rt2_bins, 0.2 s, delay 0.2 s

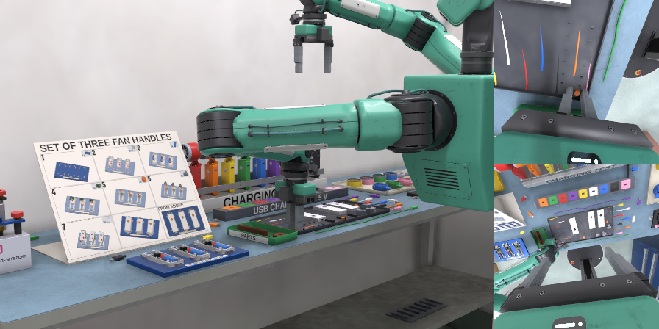R 536 35 1236, 0 0 -100, 0 -100 0, 110. L 450 196 819, 0 0 -100, -100 0 0, 17. Base. Camera -766 1495 1255, 73 -67 -15, -68 -73 0

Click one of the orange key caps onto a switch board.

0 128 128 128 128 128 128 0 128 128 128 128 128 128 255 128 128 128
